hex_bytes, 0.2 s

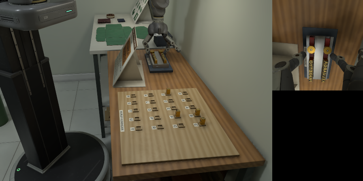R 123 485 1233, 0 100 0, 100 0 9, 79, tips 0 -50 176, 30 124 157, 0 52 178, -30 125 157. Base. Camera 1372, 0 53 85, 100 0 0

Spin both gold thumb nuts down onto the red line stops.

9028EE8068008008008388008008008008008008007E78028008008008008007F9
